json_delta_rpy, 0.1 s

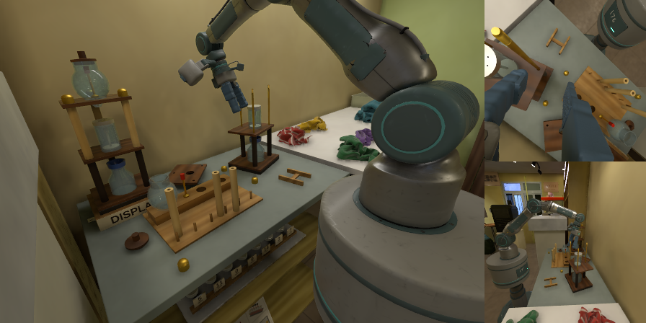R 588 169 292, -28 -25 -93, -73 68 3, 62. Base. Camera -227 411 453, 87 -27 -41, -32 -95 -6

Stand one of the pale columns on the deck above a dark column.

{"arm": {"position": {"x": -25.3, "y": 11.8, "z": -8.7}, "rotation": {"roll": -1.9, "pitch": 2.4, "yaw": -1.3}, "grip": 0.40}}
